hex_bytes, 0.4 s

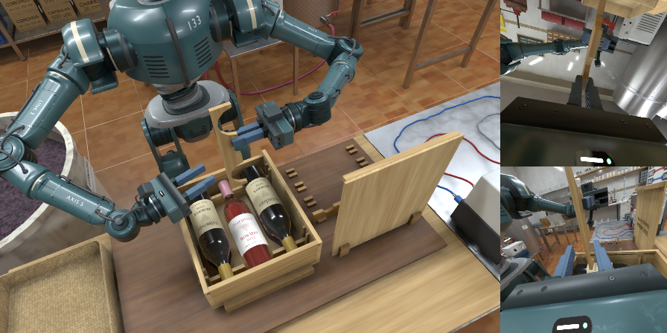R -162 609 486, 80 -1 60, 60 -2 -80, 35. L -84 543 532, -93 2 -38, 38 0 -93, 8. Base. Camera 876, -7 77 64, 100 9 0

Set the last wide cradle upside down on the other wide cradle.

800800800800800800AD67F97F28238007C1813FF3800800800
